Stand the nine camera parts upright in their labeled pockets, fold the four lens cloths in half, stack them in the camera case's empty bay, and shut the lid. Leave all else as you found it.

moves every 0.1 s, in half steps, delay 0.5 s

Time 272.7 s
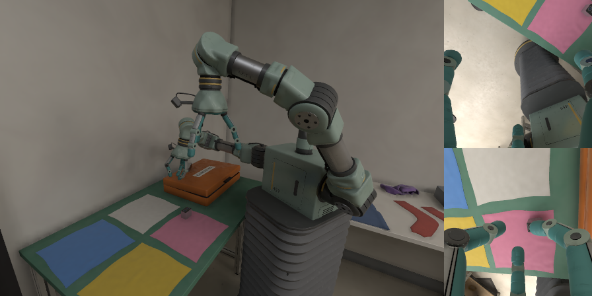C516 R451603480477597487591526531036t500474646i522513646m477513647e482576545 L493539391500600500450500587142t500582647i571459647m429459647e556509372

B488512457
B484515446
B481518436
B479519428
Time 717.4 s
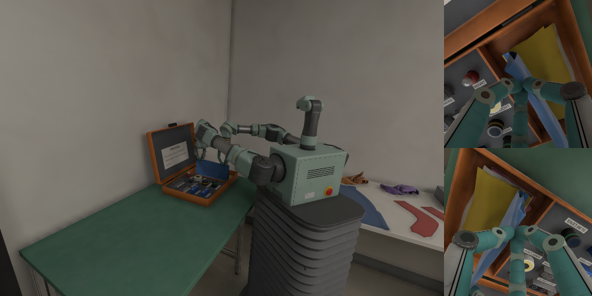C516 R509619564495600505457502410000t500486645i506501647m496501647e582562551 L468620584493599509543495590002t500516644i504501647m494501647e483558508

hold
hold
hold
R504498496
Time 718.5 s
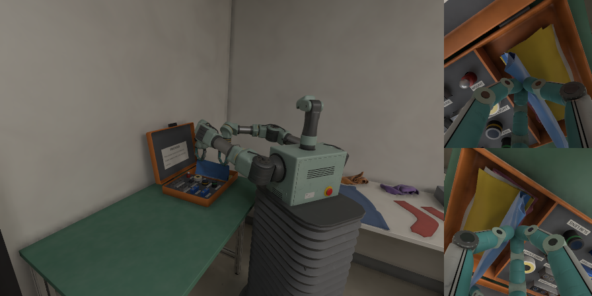C516 R509620565495600505457503410000t500486645i506501647m496501647e583563552 L469621585493599509543495590002t500516644i504501647m494501647e483558509

R501506493 L504504496
R501506493 L501504496
R503504494501502501500 L501504496500502500500
R503502494
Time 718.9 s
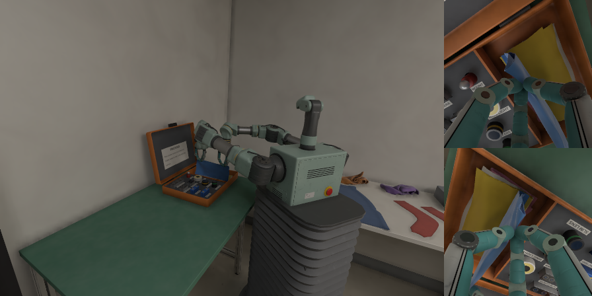C516 R509621564495600505456503410000t500486645i506501647m496501647e582563552 L469621585493599509544495590002t500516644i504501647m494501647e483559509

L504500496
R503500497
L504498496
hold
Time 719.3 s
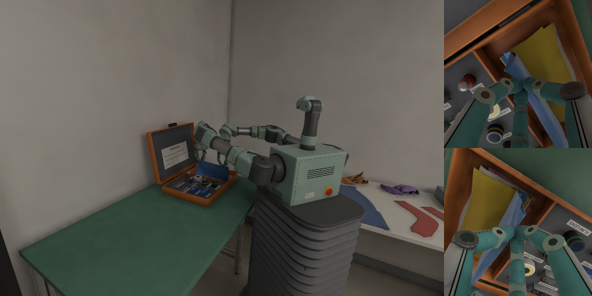C516 R508623563496600506456503410000t500486645i506501647m496501647e581564551 L468623584493599511544493589002t500516644i504501647m494501647e482559508

hold
hold
hold
R506498500 L504498498501500499500
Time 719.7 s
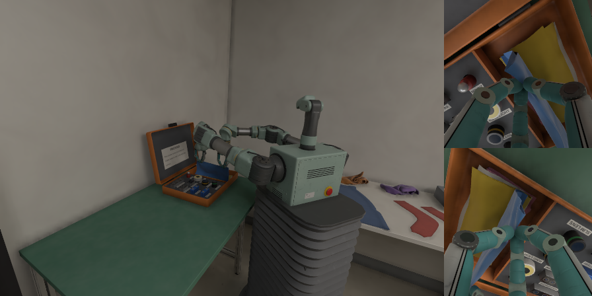C516 R508623563495600507455504411000t500486645i506501647m496501647e582564551 L468623584493599511545494589002t500516644i504501647m494501647e481560507

R507498501 L504498501
R509498505 L506498503
R510498507501500499500 L509498505503500500500
R512498511 L510498507
R513498512 L512498508
R513498515 L510498510503498500500
R513498518503498500500 L513498512504498501500
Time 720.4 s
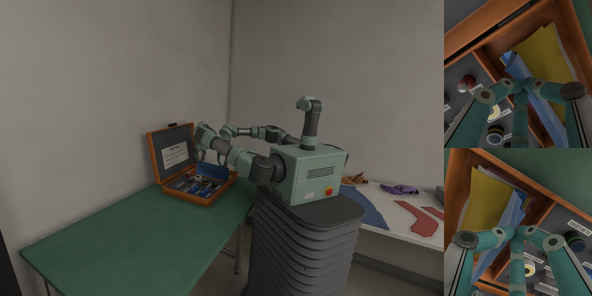C516 R508623563495600507455504411000t500486645i506501647m496501647e582565551 L468624584494599511545493589002t500516644i504501647m494501647e481560507

R515500519 L512500514506498500500
R516500521 L513500512
R516500521501500499500 L512502514504498498500
R516502518501498499500 L513502512
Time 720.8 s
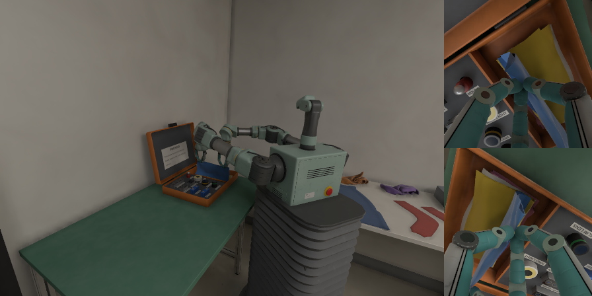C516 R509624565496600507455504411000t500486645i506501647m496501647e582565552 L469624586494599512545492589002t500516644i504501647m494501647e482560508

R516502518504498498500 L513504512506498500500
R516504518 L513504512
R515504519504498498500 L513504512506498500500
R513506518 L512506514
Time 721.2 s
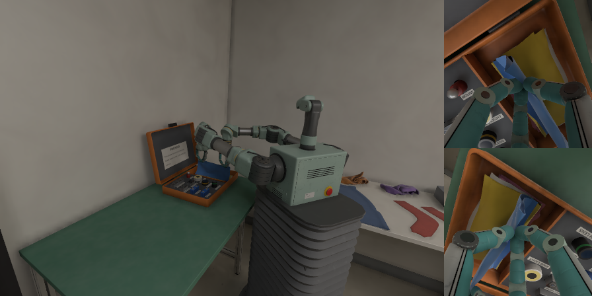C516 R511624568496600508456505410000t500486645i506501647m496501647e584565554 L470624588494599514544490589002t500516644i504501647m494501647e483561509

R513508518503498500500 L512508514506498500500
R515508516503498500500 L513510512
R515508516504498498500 L512510511506498500500
R515508516 L512510511
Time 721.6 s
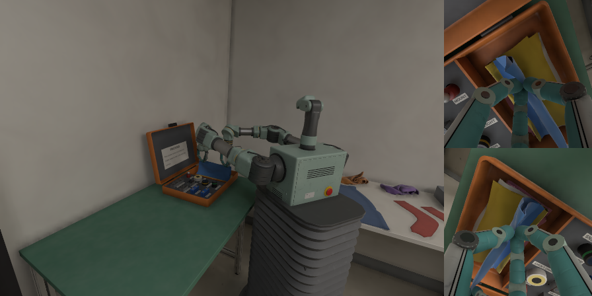C516 R513625572497600509457507410000t500486645i506501647m496501647e585565555 L472625591495599516543488589002t500516644i504501647m494501647e484562511

R515510516504498498500 L512510511506496500500
R515512516 L512512511
R513514515504498498500 L512512511506498500500
R512514514 L512514511506498500500
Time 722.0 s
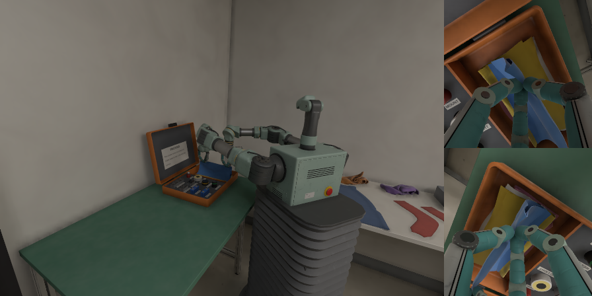C516 R515626576497599511458509410000t500486645i506501647m496501647e586566556 L474627594495598519542485589002t500516644i504501647m494501647e485564512

R510514512504498498500 L510514510
R512514511 L510516510506498500500
R510516510504500498500 L510516507
R510518510504500498500 L510518507506500500500
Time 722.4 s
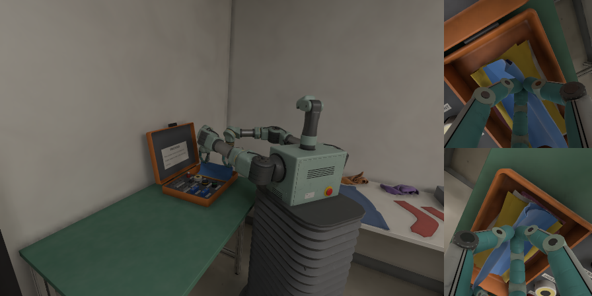C516 R516628578498599513459511410000t500486645i506501647m496501647e588567557 L475629596495598521541483590002t500516644i504501647m494501647e485566513

R509518508504500498500 L509516505
R509516505504500498500 L509514505504500498500
R507512504 L507512504504500498500
R506510503503500500500 L509510503
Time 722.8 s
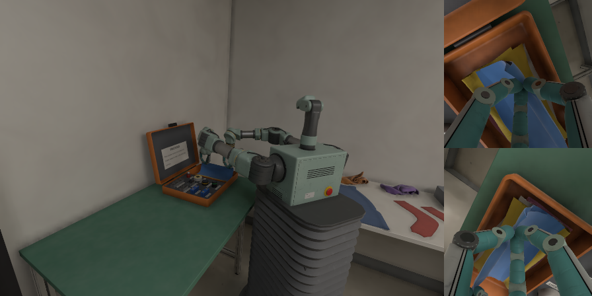C516 R518631581499599515460513409000t500486645i506501647m496501647e588568558 L476632599495597524540480590002t500516644i504501647m494501647e486568514

R506508503503500500500 L507508501503500500500
R507506501 L507504501
L506502500501500501500
L504498498
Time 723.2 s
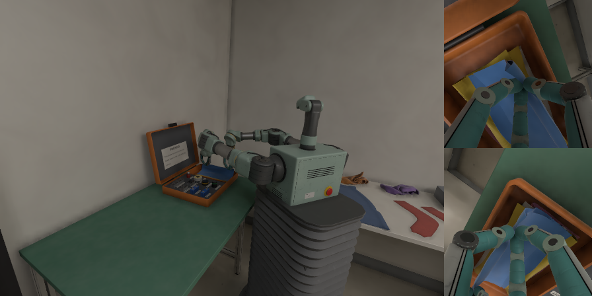C516 R519635583500599517460516410000t500486645i506501647m496501647e588570558 L477635601495596526540478589002t500516644i504501647m494501647e486570514

hold
hold
R503494497 L501494496
R500492494 L501490493
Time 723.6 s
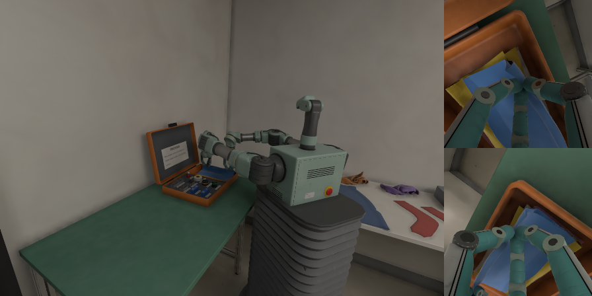C516 R519637584500598519460517410000t500486645i506501647m496501647e589571559 L478638601496596528539476589002t500516644i504501647m494501647e486572514

R500488492499500501500 L500488492499500501500
R498484487 L500484489497500500500
R498482487497500500500 L497482486496500502500
R498480485496500502500 L498478485496500502500
R495478482 L495476482496500502500
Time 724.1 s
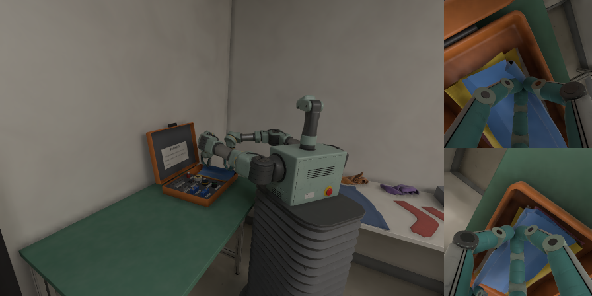C516 R520637584501598519460517410000t500486645i506501647m496501647e589571559 L478638602495596528539476589002t500516644i504501647m494501647e486572514

R495474479496500502500 L494474480494500500500
R492472479496500502500 L494472480493500502500
R494472480496500502500 L494472480493500502500
R494472480494500503500 L495472479493500502500
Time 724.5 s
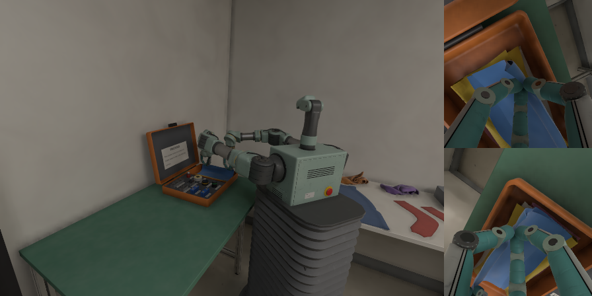C516 R519635583500598518460516410000t500486645i506501647m496501647e588570558 L477636600495596527540477589002t500516644i504501647m494501647e486571514

R495472479 L495472479
R494472478496500502500 L494472478493500502500
R494472478497500503500 L494472478
R494472478497500503500 L492472479493500502500
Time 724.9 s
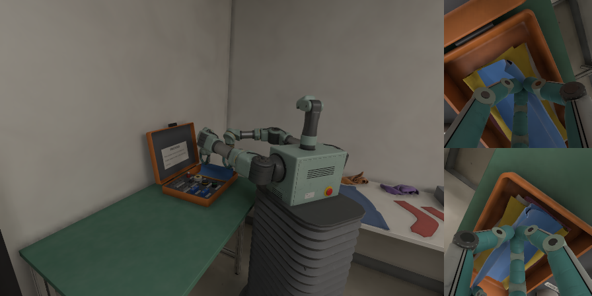C516 R517631579499599515460514409000t500486645i506501647m496501647e587568557 L476632597494597523540481590002t500516644i504501647m494501647e485568513

R495472479497500503500 L492472479493500502500
R495472479496500502500 L492472479493500502500
R492472479496500502500 L495472479493502502500
R492472479496500502500 L494472478494500500500
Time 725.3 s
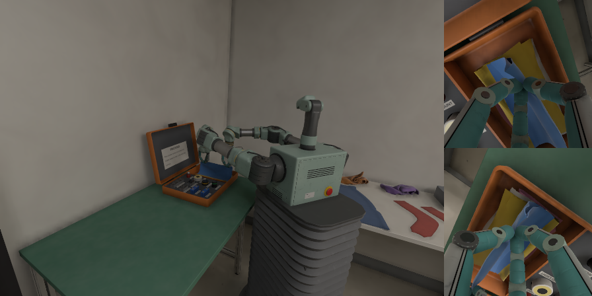C516 R515627576498599513460511409000t500486645i506501647m496501647e586566556 L474628594494598520540484590002t500516644i504501647m494501647e484565512

R492472479496500502500 L494472478494500500500
R495474479496500502500 L492472476494500500500
R494474478496500502500 L492472479493500502500
R495474479496500502500 L492474476493500502500
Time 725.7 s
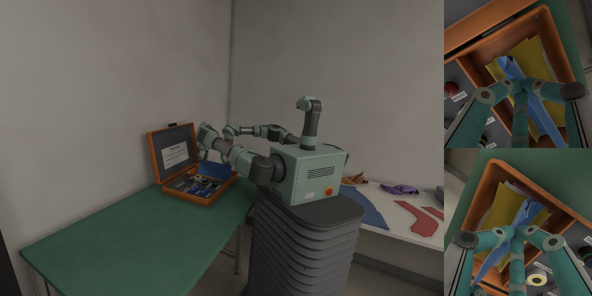C516 R514622573497599511460509409000t500486645i506501647m496501647e586563555 L472623591493598516540488591002t500516644i504501647m494501647e484562511

R494474478497500503500 L492474476493500502500
R494474480497500503500 L492474476
R494474478497498503500 L492474476496500502500
R494476478 L491476475496498502500
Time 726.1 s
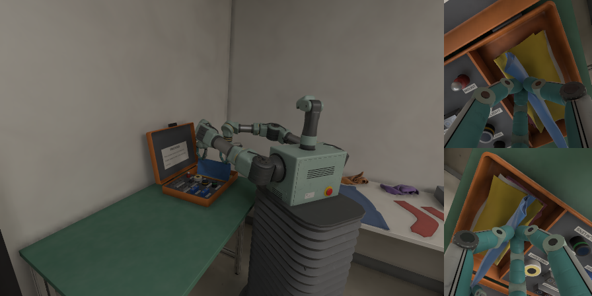C516 R512618570496600508460506409000t500486645i506501647m496501647e584561553 L470619588493599513540491591002t500516644i504501647m494501647e484559510

R492476476496498502500 L491476475494498503500
R494478478 L492476473
R494478478 L493478475496500502500
R495480479499500501500 L492480476496500502500
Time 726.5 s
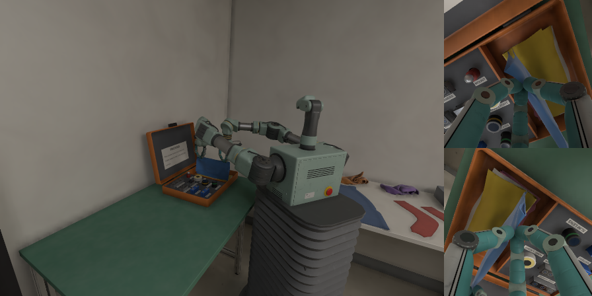C516 R510615567495600507460504409000t500486645i506501647m496501647e583559551 L469616585492599510540494591002t500516644i504501647m494501647e484556508

R495482482499498501500 L494480478496498502500
R497484486 L495484482
R498486487 L498486485
R500488489499500501500 L500490489
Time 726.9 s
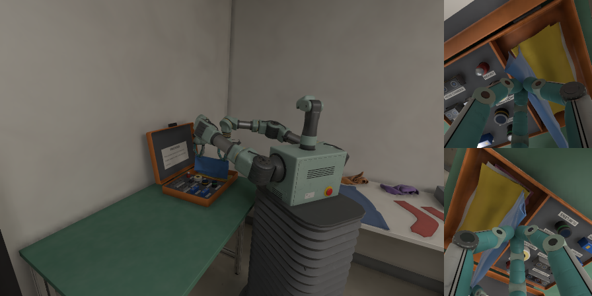C516 R508611563494600504460502408000t500486645i506501647m496501647e581557549 L466612580491599507540497592002t500516644i504501647m494501647e483553506

L501490490499500501500
L501494493
hold
hold
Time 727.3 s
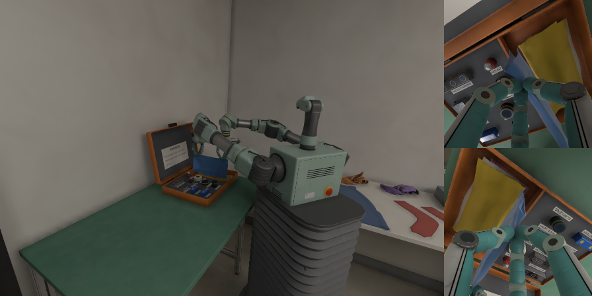C516 R506608560494600504461501408000t500486645i506501647m496501647e580556547 L465609577491599505539499592002t500516644i504501647m494501647e481551504

hold
hold
hold
hold
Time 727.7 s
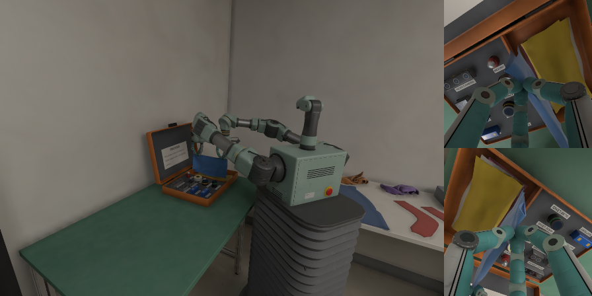C516 R506607559493600503461500408000t500486645i506501647m496501647e579555546 L464608576490599504539500592002t500516644i504501647m494501647e481550503

hold
hold
hold
hold
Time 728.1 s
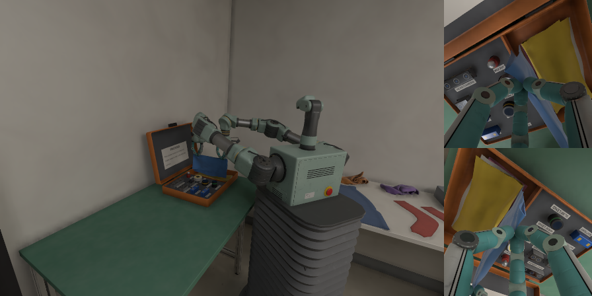C516 R506607559493600503461500408000t500486645i506501647m496501647e579555546 L464608576490599504539500592002t500516644i504501647m494501647e481550503

hold
hold
hold
hold
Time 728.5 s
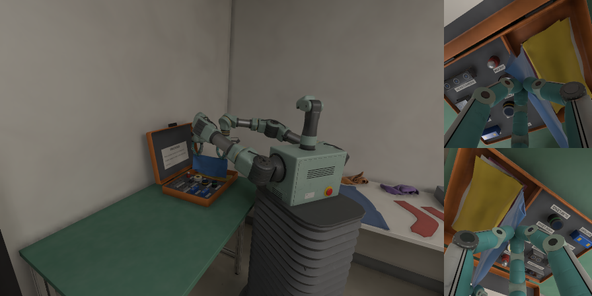C516 R506607559493600503461500408000t500486645i506501647m496501647e579555546 L464608576490599504539500592002t500516644i504501647m494501647e481550503

R504500496 L504500498
R504502496 L504502498
R504506496 L504504498
R506508497 L504504498
R504510498 L503506497
R504510498 L503508497
R504512498 L504510498
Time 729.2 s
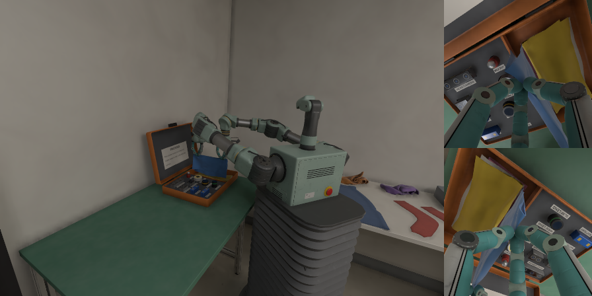C516 R506607559493600503461500408000t500486645i506501647m496501647e579555546 L464608576490599504539500592002t500516644i504501647m494501647e481550503

R506514497 L506512500
R507514501 L506512500
R509514503 L506512503
R507512504 L507512504
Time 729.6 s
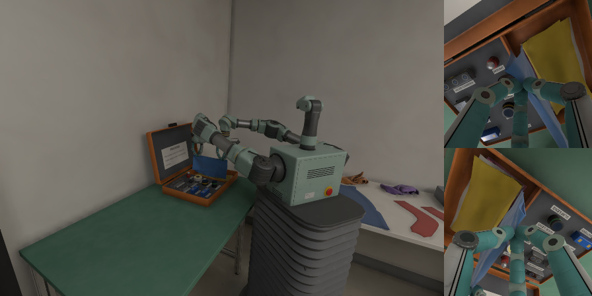C516 R506609559493600503461500408000t500486645i506501647m496501647e580556547 L464610576490599504539500592002t500516644i504501647m494501647e481551503

R507512504500502500500 L509510505500502500500
R507512504e497522503 L510510507
R509512505 L509510505
R509512503 L507510507
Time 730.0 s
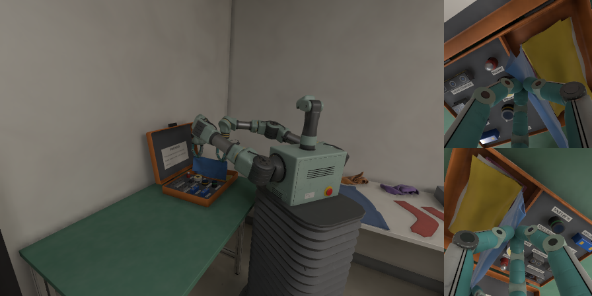C516 R506611559493600503461500408000t500486645i506501647m496501647e580557547 L464612576490599504539500592002t500516644i504501647m494501647e480552503

R507510501500502500500 L507510507501502499500
R506510500 L509510505
R506512500501504499500 L507512504503504500500
R506512500 L507512504
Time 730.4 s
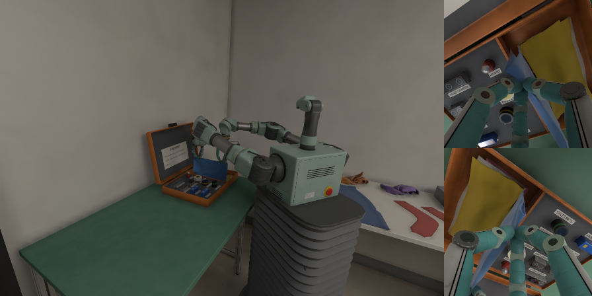C516 R506614560493600503461500408000t500486645i506501647m496501647e580559549 L465614578490599504540500592002t500516644i504501647m494501647e481553505

R506512500 L507512504503502500500
R506512500501502501500 L507510504503502500500
R507512501501504501500 L509510505
R506510503 L507510504501504499500
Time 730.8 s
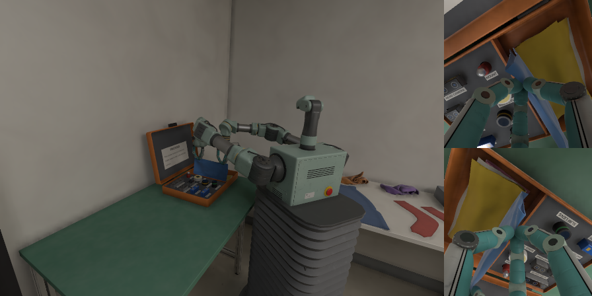C516 R507616561494600503460500408000t500486645i506501647m496501647e581561550 L466617579491599504540500591002t500516644i504501647m494501647e482555506

R507510504 L509510505501502499500
R506508503 L507508504501502499500
R507508501501502499500 L506506503
R507506501 L506504503
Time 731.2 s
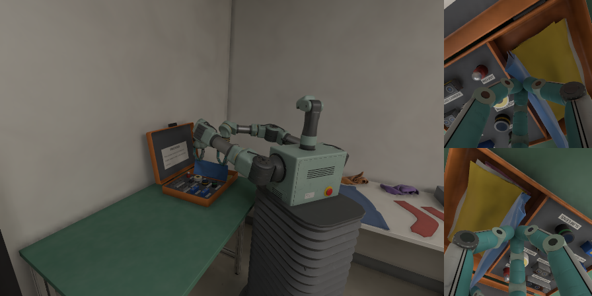C516 R507619561494600504459501409000t500486645i506501647m496501647e581563550 L466619580491599506542498591002t500516644i504501647m494501647e481556506

L504504501501502501500
R506502500 L506502500
L504500498
hold
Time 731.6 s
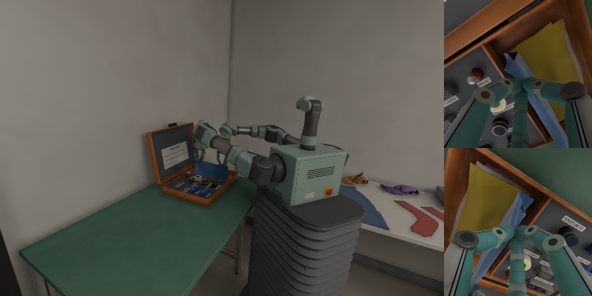C516 R507621562494600504457501410000t500486645i506501647m496501647e581564551 L467621581492599507543497590002t500516644i504501647m494501647e481558507

hold
R506498500 L504498498
R506500500 L506500500501500499500
R506502503 L507502501
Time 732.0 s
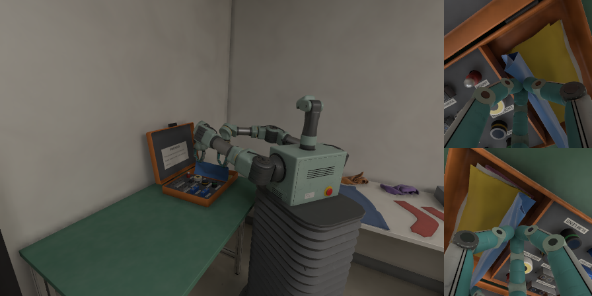C516 R508622562495600505456502410000t500486645i506501647m496501647e581565551 L467623582492599507544497590002t500516644i504501647m494501647e482559508

R507504504 L506502503
R509504505 L507504504503500500500
R510506507503500500500 L509504505
R509506508 L510506507
R510508510 L509508508503500500500
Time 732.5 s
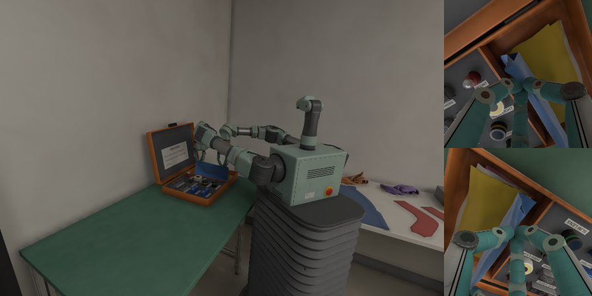C516 R508623563495600505456502410000t500486645i506501647m496501647e582565551 L467623583492599508544496590002t500516644i504501647m494501647e482559508

R510508510 L510508510504500501500
R512510511501500499500 L510510510
R512510511 L512510508504500501500
R512510511503500500500 L510510507
